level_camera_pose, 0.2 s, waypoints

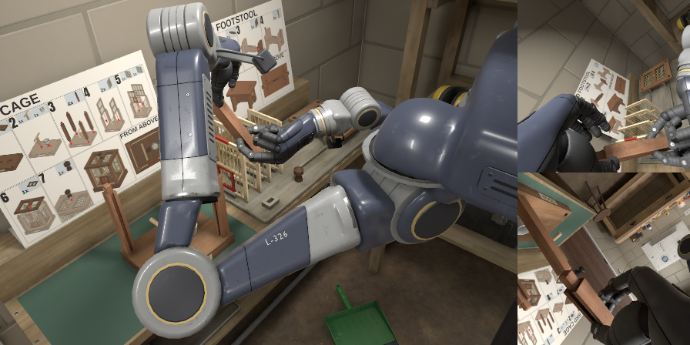R -52 452 704, -95 -9 31, -32 38 -87, 16, tips 15 32 124, 23 63 125, 6 63 125, -10 40 59, -20 37 55. L -80 330 671, -11 93 34, -29 30 -91, 36, tips 14 -21 124, 21 -72 126, 4 -72 126, -13 -73 122, -27 -75 110. Base. Camera 751, -3 61 79, 100 5 0
R487613426405491531468538413016t500500500i500500500m500500500r500500500l500500500 L480582418489593534471530409036t500500500i500500500m500500500r500500500l500500500 B500500500

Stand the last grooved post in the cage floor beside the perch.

R487613426405491531468538413001t503522492i499489497m499490496l500501499 L480583418489593535471531409036m500499500
